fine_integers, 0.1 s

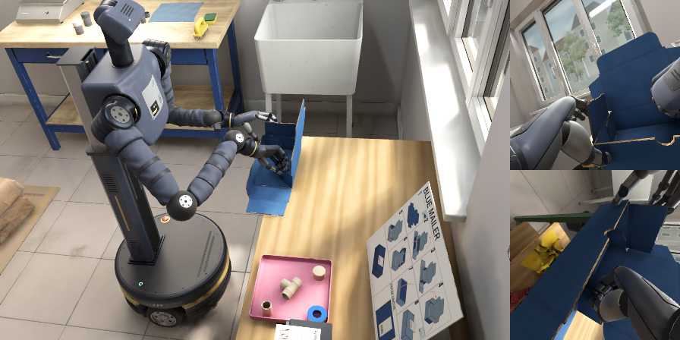R 558 -60 826, 63 -39 -67, 36 91 -20, 0, tips 15 47 120, 18 59 126, 4 57 125, -12 53 122, -28 55 109. L 487 129 864, 72 -13 -68, -69 -28 -67, 78, tips 13 -2 125, 20 -94 126, 4 -97 125, -12 -93 122, -28 -93 107. Base. Camera 742 -1330 1961, -16 74 -65, 99 14 -9
55838,-6046,82636,3299,23153,-4197,0,1530,4678,12044,1810,5945,12564,369,5656,12470,-1200,5330,12173,-2763,5506,10931,48686,12922,86419,-20253,16003,-9950,7773,1349,-243,12509,2042,-9377,12605,364,-9654,12528,-1245,-9291,12166,-2797,-9347,10740,0,0,0

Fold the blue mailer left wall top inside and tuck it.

55886,-6036,82129,3240,23257,-4280,0,1864,6853,10854,2002,3364,11297,372,5618,12456,-1201,5323,12174,-2756,5502,10932,49082,12491,86418,-18886,17673,-10224,7309,1472,-584,12521,2055,-9202,12606,362,-9543,12529,-1245,-9091,12166,-2811,-9377,10717,1,1,0
